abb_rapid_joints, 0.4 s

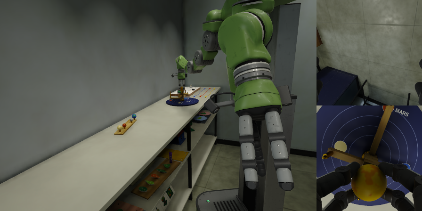R joints 80 55 0 49 131 133 150, 181 -790 126, 0 1 -100, -15 -99 -1, 21, tips 20 -18 146, 18 19 146, -18 19 146, -18 -19 146. L joints 60 -7 73 63 122 128 125, 293 673 247, 4 50 -87, -54 -72 -44, 126, tips 18 74 147, 18 -74 147, -18 -74 147, -18 74 147. Torso joints 693. Base. Camera 470 925 437, -3 -97 -25, -100 5 -7
T_ROB_R: MoveAbsJ [80.4,55.3,0.1,49.2,131.4,132.6,149.8], vmax, fine, tool0;
T_ROB_R: g_MoveTo 21.3;
T_ROB_R: Set_thumb [19.6,-18.3,146.1];
T_ROB_R: Set_index [18.4,19.0,145.9];
T_ROB_R: Set_middle [-18.4,19.1,145.5];
T_ROB_R: Set_ring [-18.4,-19.4,145.7];
T_ROB_L: MoveAbsJ [60.3,-6.9,73.4,63.1,122.2,127.6,125.4], vmax, fine, tool0;
T_ROB_L: g_MoveTo 126.1;
T_ROB_L: Set_thumb [18.4,74.0,146.6];
T_ROB_L: Set_index [18.4,-74.1,146.5];
T_ROB_L: Set_middle [-18.4,-74.1,146.5];
T_ROB_L: Set_ring [-18.4,74.1,146.5];
Set_torso [692.9];
Set_base [0.0,0.0,0.0];

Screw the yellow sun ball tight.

T_ROB_R: MoveAbsJ [80.4,55.8,-0.8,49.9,130.9,133.3,167.6], vmax, fine, tool0;
T_ROB_R: g_MoveTo 6.4;
T_ROB_R: Set_thumb [18.1,-6.9,141.7];
T_ROB_R: Set_index [19.4,2.0,139.0];
T_ROB_R: Set_middle [-17.4,3.3,139.7];
T_ROB_R: Set_ring [-17.4,-3.4,139.7];
T_ROB_L: MoveAbsJ [60.4,-6.8,73.3,63.1,122.3,127.5,125.5], vmax, fine, tool0;
Set_base [-0.1,-0.1,0.0];
